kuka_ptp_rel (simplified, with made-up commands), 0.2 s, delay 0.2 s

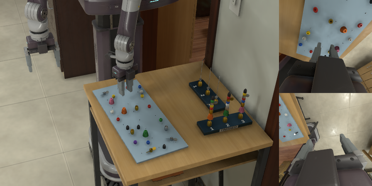R joints 45 26 29 102 0 23 -45, 315 -441 1025, 0 0 -100, 0 -100 0, 94. L joints -47 65 22 71 -1 23 67, 362 -134 864, 0 1 -100, 33 -95 -1, 30. Torso joints 857. Camera 1735 -584 1937, -75 28 -60, 34 94 1

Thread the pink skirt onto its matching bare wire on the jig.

R: PTP_REL {A1 -0.08, A2 -0.05, A3 0.02, A4 0.05, A5 -0.06, A6 -0.03, A7 0.13}
L: PTP_REL {A1 -2.08, A2 3.58, A3 -2.81, A4 -4.95, A5 0.04, A6 4.32, A7 6.01}
